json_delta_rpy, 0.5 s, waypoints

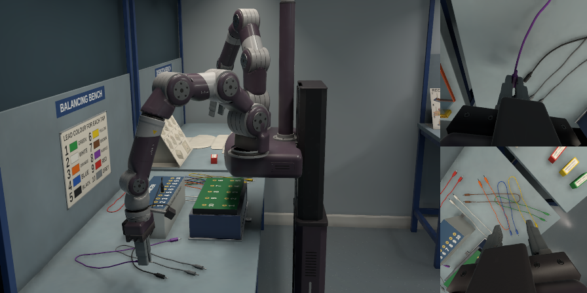R 242 -450 331, 21 -14 -97, -57 -82 -1, 50. L 334 473 81, -7 -1 -100, -9 -100 1, 10. Base. Camera -23 1633 696, 12 -96 -24, -99 -12 -2

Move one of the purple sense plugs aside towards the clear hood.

{"right": {"position": {"x": 0.4, "y": 0.5, "z": 0.0}, "rotation": {"roll": -0.1, "pitch": 0.1, "yaw": 0.0}}, "left": {"position": {"x": 35.3, "y": 51.0, "z": -59.5}, "rotation": {"roll": 0.2, "pitch": -0.4, "yaw": -12.8}, "grip": 0.00}, "base": {"forward": 0.1, "left": 0.2, "turn_left": 0.0}}
